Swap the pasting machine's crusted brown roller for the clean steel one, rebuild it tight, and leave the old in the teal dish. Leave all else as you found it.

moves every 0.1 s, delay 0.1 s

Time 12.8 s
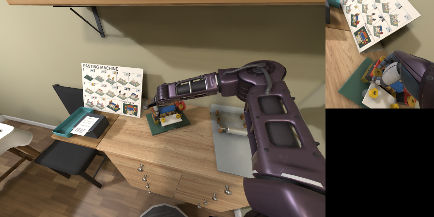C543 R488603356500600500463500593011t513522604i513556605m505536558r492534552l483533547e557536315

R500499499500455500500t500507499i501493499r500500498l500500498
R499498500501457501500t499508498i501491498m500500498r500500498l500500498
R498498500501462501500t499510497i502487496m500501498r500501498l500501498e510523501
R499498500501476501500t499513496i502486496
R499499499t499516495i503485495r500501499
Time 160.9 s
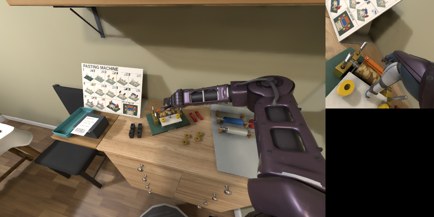C543 R503612369496599512467488594061t513489603i513589604m505536566r492534555l482533550e568544313

Ri505502500m500545529
Rm501540512
Rm501523501
hold
Rt500501501i500499501m501500500
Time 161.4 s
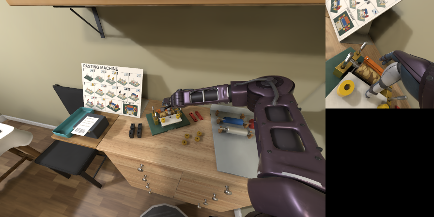C543 R503612369496599512467488594081t513489603i520589604m505586605r492534555l482533550e568544313

Rt500512501i500486501m500487500
Ri500489501
Rt500511501i500490500m500488500
Ri500491499m500488500
Rt500504499i500489500m500488500
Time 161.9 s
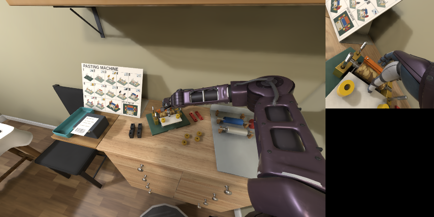C543 R503612369496599512467488594063t513501606i520577606m505575605r492534555l482533550e568544313

Rt500504499i500489500m500489500
Rt500508499i500495500m500495500
Rt500509500i500494500m500496500
Rt500510500m500498500
Rt500502500m500497500
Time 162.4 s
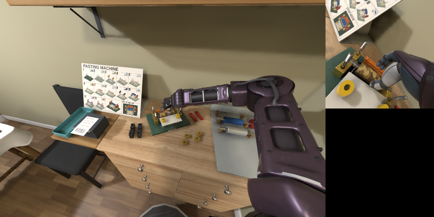C543 R503612369496599512467488594039t513510605i520563605m505561605r492534555l482533550e568544313

Rt500507499i500495499m500496499r500500498l500500499
Rt500502500i500499500m500499500r500501500l501500500
Rt501509498i500497499m500498499r500500499l500500499
Rt500501500i500502500m500503500r500500501l500500501
hold
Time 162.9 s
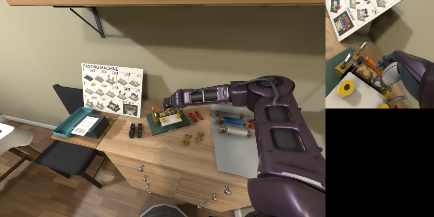C543 R503612369496599512467488594027t513519604i520558605m505558605r492534555l482533549e568544313

Rm500502501
hold
R499500499
R499504499
R499508499
R499510499
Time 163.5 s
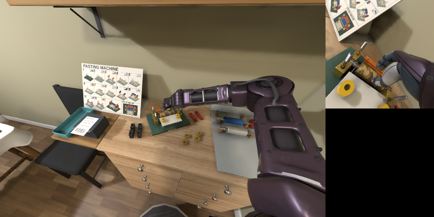C543 R503612369496599512467488594029t513519604i520560605m505560605r492534556l482533550e567545313

R498510500e497505502
R498510501e496503502
R498508502
R498506502
R499506501t500503500
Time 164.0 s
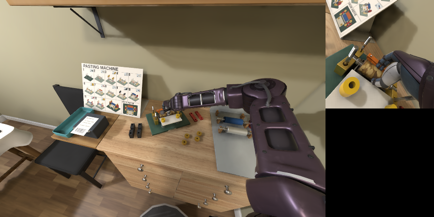C543 R502617370496599512467488593032t512516605i520560605m505560605r492534556l482533550e566547314

R499504501t500505500
R500504500t501504500i500496500m500495500
R500504499t501503500
R500504497i500498500m500499499
Rt501518496i499495499m500494497r500500499l500500499
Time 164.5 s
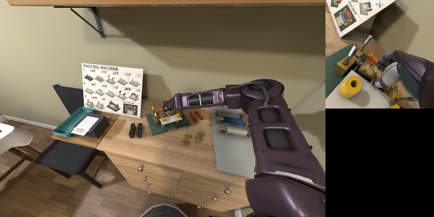C543 R502618370496599512467488593031t512514605i520558605m505558606r492534556l482533550e566548315

Rt503531490i498488496m500487494r500500497l501500498
Rt505538484i498482494m499481492
Rt505537485i498481494l501500498
R500503499r500500498l501500498
Rr500500498
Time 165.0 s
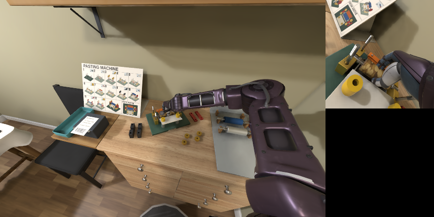C543 R502618370496599512467487593028t512518604i520559605m504559605r492534553l483533548e566548314

Rr500500498l500500498
R500502499
R500500499r500500498l500500498
R500498499
R500496499
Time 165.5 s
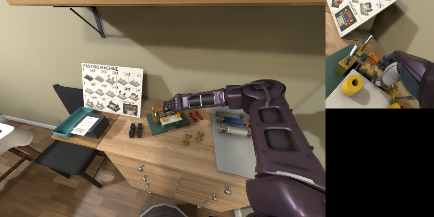C543 R502617369496599512467487593028t512518605i520559605m504559605r492533550l482533545e566548314

R500493499r500501498l500501499
R500489499
R499487500
R498488502
R497491504
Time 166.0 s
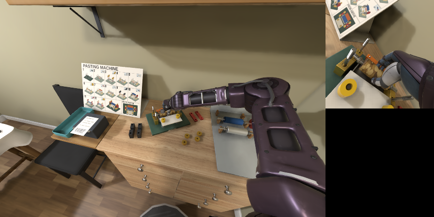C543 R503614370496599512467488594028t512518605i520559605m504558605r492534548l482534544e567546313

R496496505
R497500505
R498503502
R498503500
R499502499
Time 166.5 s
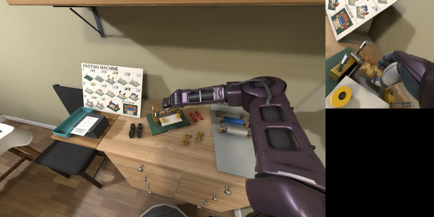C543 R502614372496599512467488594028t513518605i520559605m504558605r492534548l482534544e565546314

hold
Rt503536485r499501499l500501499
hold
Rt502534486i498483494m501484493
R499503499t501528491i499487496m501487495r500501499
R499504499t501524493i499489497m500489496
R499505499t500521494i499491497m500491497r500501500
R499506500t500519495i499492498m500492498
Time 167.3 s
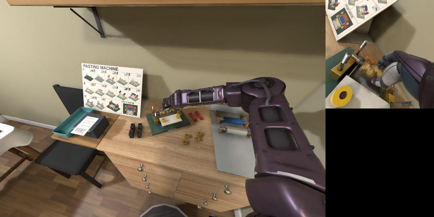C543 R502614372496599512467487594029t512517605i520558605m505558605r491536547l482535543e565546315

R499507500t500518496m500493498
R499508500t500517496i499493498
Ri499494499m500494499
Rt500517497m500495499
hold
